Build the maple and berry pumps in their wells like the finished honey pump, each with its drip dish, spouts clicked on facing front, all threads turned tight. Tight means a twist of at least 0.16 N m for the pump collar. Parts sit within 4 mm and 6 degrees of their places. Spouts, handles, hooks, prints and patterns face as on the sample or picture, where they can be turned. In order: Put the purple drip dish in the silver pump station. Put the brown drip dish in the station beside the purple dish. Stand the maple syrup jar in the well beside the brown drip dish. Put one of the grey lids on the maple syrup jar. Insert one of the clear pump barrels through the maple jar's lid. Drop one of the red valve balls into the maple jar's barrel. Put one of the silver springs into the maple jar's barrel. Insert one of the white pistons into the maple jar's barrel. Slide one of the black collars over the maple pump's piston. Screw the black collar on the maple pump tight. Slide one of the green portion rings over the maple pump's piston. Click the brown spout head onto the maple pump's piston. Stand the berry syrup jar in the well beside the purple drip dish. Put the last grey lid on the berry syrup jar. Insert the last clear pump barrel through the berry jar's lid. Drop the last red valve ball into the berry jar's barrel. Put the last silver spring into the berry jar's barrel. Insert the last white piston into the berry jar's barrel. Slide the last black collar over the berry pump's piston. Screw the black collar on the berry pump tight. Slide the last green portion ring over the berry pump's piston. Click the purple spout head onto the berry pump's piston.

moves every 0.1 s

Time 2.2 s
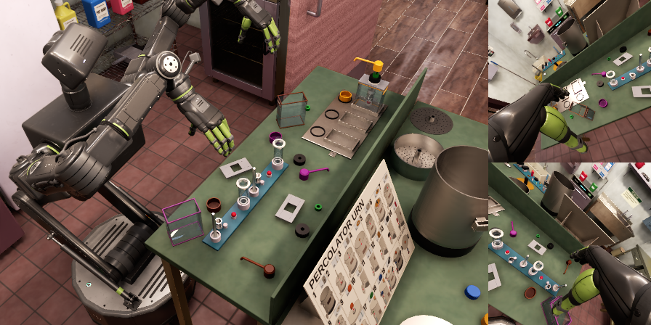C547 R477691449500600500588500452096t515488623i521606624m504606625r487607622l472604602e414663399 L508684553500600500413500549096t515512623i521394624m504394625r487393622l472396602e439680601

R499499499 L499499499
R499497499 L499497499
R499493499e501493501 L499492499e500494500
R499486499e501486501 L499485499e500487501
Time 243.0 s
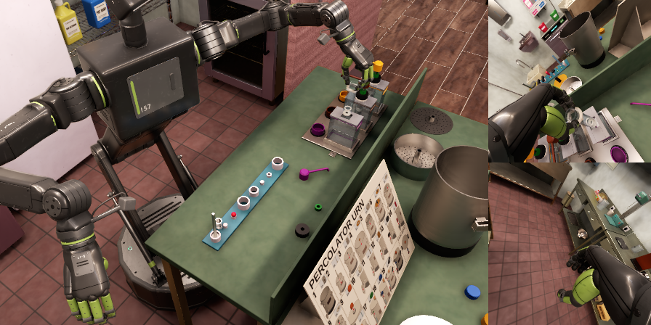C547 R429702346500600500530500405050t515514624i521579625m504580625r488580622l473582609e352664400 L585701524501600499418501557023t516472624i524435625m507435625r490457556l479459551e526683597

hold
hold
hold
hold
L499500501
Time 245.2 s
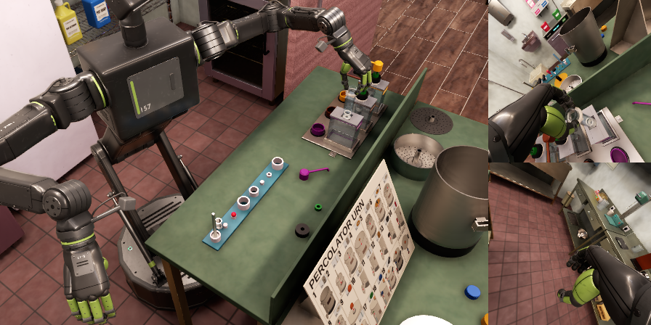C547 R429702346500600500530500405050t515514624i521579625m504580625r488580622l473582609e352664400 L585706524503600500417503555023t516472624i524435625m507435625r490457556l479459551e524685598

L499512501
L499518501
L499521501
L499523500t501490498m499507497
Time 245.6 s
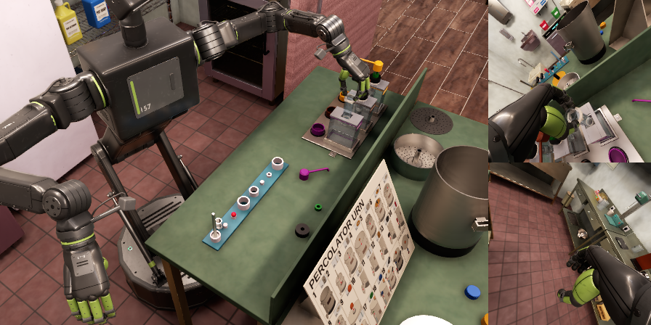C547 R429702346500600500530500405050t515514624i521579625m504580625r488580622l473582609e352664400 L585712525503600500417503555023t516472624i524435625m507435625r490457556l479459551e522686600

L499523500
L499523500e496506502
L499523500
L499519500
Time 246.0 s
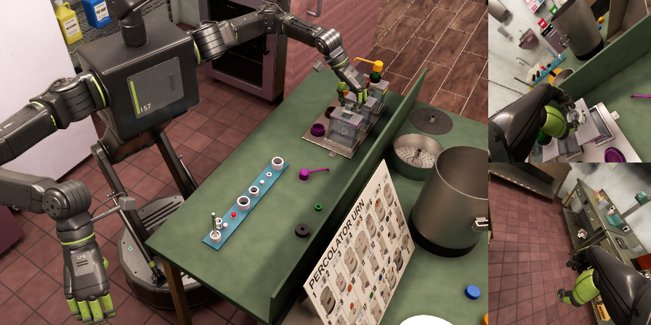C547 R429702346500600500530500405050t515514624i521579625m504580625r488580622l473582609e352664400 L585724524503600500417503555023t516472624i524435625m506435625r490457556l479459551e521687601

L499514501
L499509501
L499506501
L499503500
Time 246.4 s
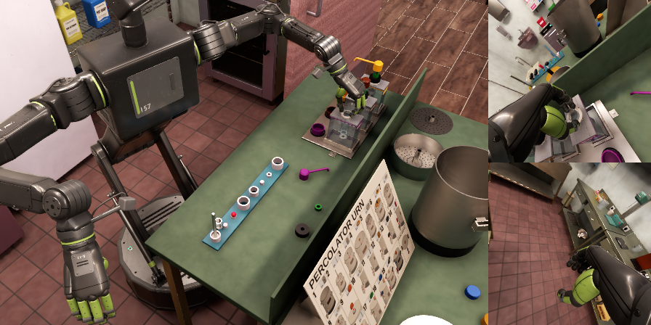C547 R429702346500600500530500405050t515514624i521579625m504580625r488580622l473582609e352664400 L585729524503600500417503555023t516472624i524435625m506435625r490457556l479459551e520687601

hold
hold
Lt500493498m500505498
Lt500498500i500501500m500502500
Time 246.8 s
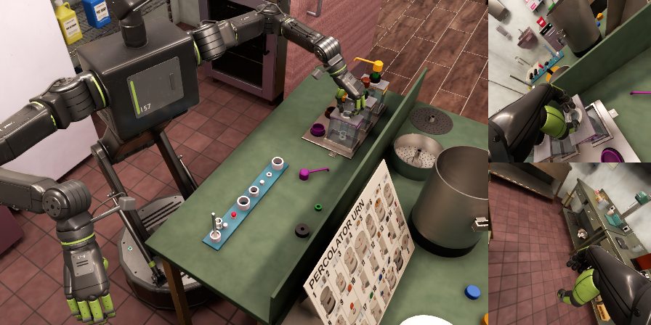C547 R429702346500600500530500405050t515514624i521579625m504580625r488580622l473582609e352664400 L585729524503600500417503555023t516472624i524435625m506435625r490457556l479459551e520687601

Lt500501500i500499500m500499500
Lt500503500i500497500m500497500
Lt500505500i500495500m500495500
Lt500508500i500492500m500491500r500502504l500500503
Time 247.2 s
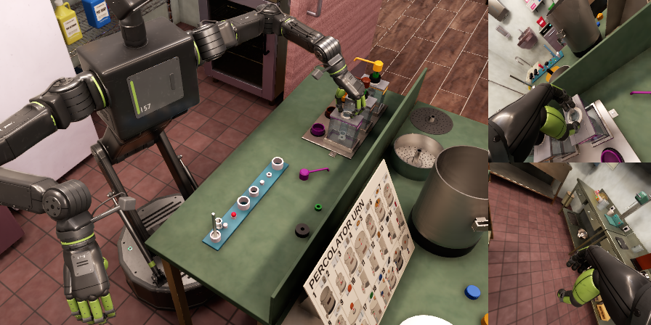C547 R429702346500600500530500405050t515514624i521579625m504580625r488580622l473582609e352664400 L585729524503600500417503555031t516477624i524431625m506431625r490457556l479459551e520687601

Lt499505500m500494500l500501503
Lr500502507l501502506
Lr500500504l500501503
Lr500500504l500500503
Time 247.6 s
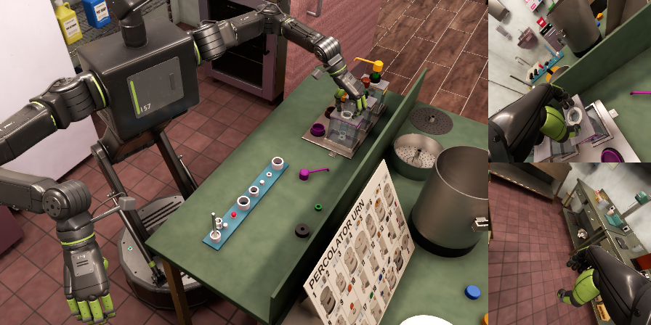C547 R429702346500600500530500405050t515514624i521579625m504580625r488580622l473582609e352664400 L585729524504600500417503555040t515481624i524426625m506426625r490459562l479460556e520687601

L500498500l500500502
L500493500r500500502
L498486499r500500502
L490479492l500500501
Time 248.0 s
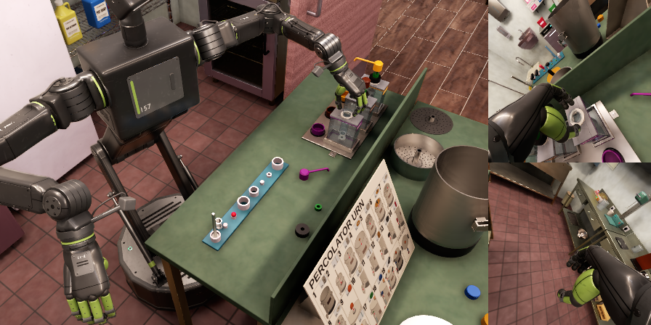C547 R429702346500600500530500405050t515514624i521579625m504580625r488580622l473582609e352664400 L584726524504600500417503555040t515481624i524426625m506426625r490459565l478460558e520687601

L482476483t500496500i500504500m500503500r500501501l500501501
L472486473500501500500t500495499i500502500m500502500e510494492
L465499466t500497500i500503500m500503500e512492491
L463508464500501501500t500494499i500502500m500503500e515491487
